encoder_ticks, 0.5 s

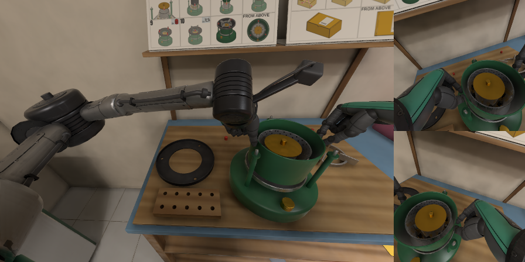R joints 50 50 -15 115 73 -87 35, 507 -192 220, -8 40 -91, 98 20 0, 0, tips 15 37 124, 16 57 126, 6 44 74, -10 40 66, -20 35 60. L joints 99 34 -76 124 56 -92 111, 463 -20 219, 11 -38 -92, -96 -29 0, 0, tips 15 -37 125, 16 -57 126, 6 -43 74, -10 -40 66, -19 -34 61. Torso joints 220. Base. Head 17 29. Camera 155 27 464, 76 26 -60, 29 -96 -5
2612,2616,1879,3355,2877,1059,2447,0,15,37,124,16,57,126,6,44,74,-10,40,66,-20,35,60,3172,2429,1180,3457,2682,1006,3310,0,15,-37,125,16,-57,126,6,-43,74,-10,-40,66,-19,-34,61,220,0,0,2048,2244,2374

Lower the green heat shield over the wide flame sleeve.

2586,2617,1880,3361,2872,1078,2440,0,15,38,124,17,55,126,6,44,74,-10,40,66,-19,35,60,3157,2431,1168,3461,2660,1020,3316,0,15,-38,124,16,-55,126,6,-44,75,-10,-40,66,-19,-34,61,220,0,0,2048,2244,2374
